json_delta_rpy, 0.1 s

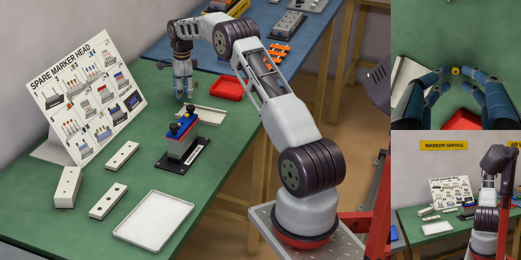R 326 -741 25, 0 1 -100, -22 -98 -1, 21, tips 19 -19 147, 18 18 147, -18 19 147, -18 -19 147. Base. Camera 1003 909 1078, -33 -76 -56, -91 41 0

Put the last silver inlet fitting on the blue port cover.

{"arm": {"grip": 0.13, "thumb": {"thumb_x": 0.0, "thumb_y": 4.0, "thumb_z": 0.0}, "index": {"index_x": 0.0, "index_y": -4.6, "index_z": 0.0}, "middle": {"middle_x": 0.0, "middle_y": -3.9, "middle_z": -0.1}, "ring": {"ring_x": 0.0, "ring_y": 3.9, "ring_z": -0.1}}}
